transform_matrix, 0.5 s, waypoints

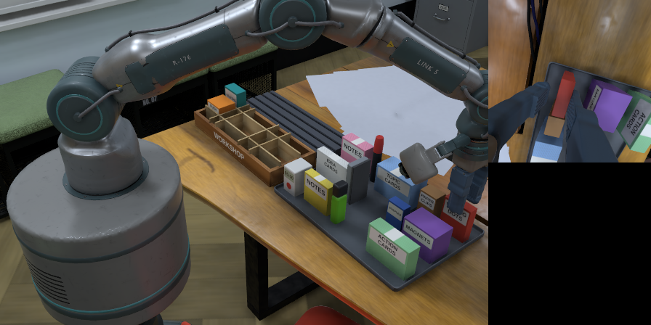R 402 -612 846, 0 1 -100, -93 36 0, 33. Base. Camera -513 -756 1556, 66 48 -58, 57 -82 -3
matrix: -0.357 -0.934 0.003 0.402 -0.934 0.357 0.005 -0.612 -0.006 -0.001 -1.000 0.846; gripper: 0.033
base: 0.000 0.000 0.000

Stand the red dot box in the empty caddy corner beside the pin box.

matrix: -0.356 -0.934 0.002 0.403 -0.934 0.356 0.006 -0.613 -0.006 0.000 -1.000 0.846; gripper: 0.017
